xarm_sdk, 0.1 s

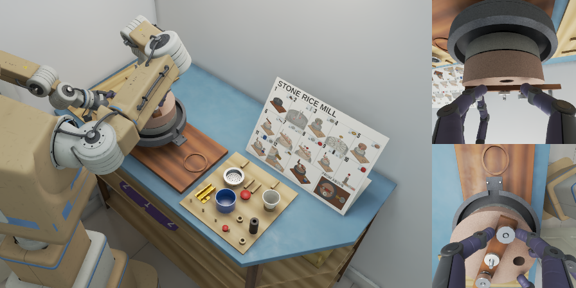R 461 -241 219, 0 0 -100, -83 56 0, 29, tips 0 -22 145, 0 24 147. L 462 -145 205, 55 -60 -58, 73 68 0, 51, tips 0 33 146, 0 -34 147. Base. Camera -493 -644 1229, 63 13 -77, 20 -98 0
right.set_servo_cartesian([460.9, -241.3, 219.3, -179.8, -0.2, -124.1])
right.set_gripper_position(197)
right.move_thumb(0.0, -22.1, 145.5)
right.move_index(0.0, 23.8, 146.5)
left.set_servo_cartesian([461.7, -144.7, 205.1, 180.0, 54.5, 132.8])
left.set_gripper_position(343)
left.move_thumb(0.0, 33.4, 145.6)
left.move_index(0.0, -34.0, 146.8)
base.move(0.0, 0.0, 0.0)

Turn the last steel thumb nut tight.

right.set_servo_cartesian([465.4, -246.6, 218.8, -179.8, -0.2, -124.1])
right.set_gripper_position(190)
right.move_thumb(0.0, -22.1, 145.4)
right.move_index(0.0, 21.9, 146.0)
left.set_servo_cartesian([461.6, -144.6, 205.4, 180.0, 54.5, 132.8])
left.set_gripper_position(338)
left.move_thumb(0.0, 33.5, 145.6)
left.move_index(0.0, -32.8, 146.7)
